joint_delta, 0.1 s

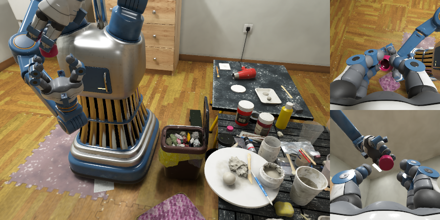R joints 6 112 49 53 -93 -106 66, 529 121 537, 19 13 97, 58 -82 0, 52, tips 0 -38 116, 15 37 117, -15 36 117. L joints 15 27 16 89 14 55 4, 543 129 613, 19 -62 -76, -97 -26 -3, 12, tips 0 19 116, 15 -11 115, -15 -20 118. Torso joints 13. Camera 984 480 777, -80 -14 -59, -18 98 1

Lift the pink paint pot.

R500500500500500500500501t500499500i500500501m500499500 L500500500500500500500488t499494497i500500500m503510495
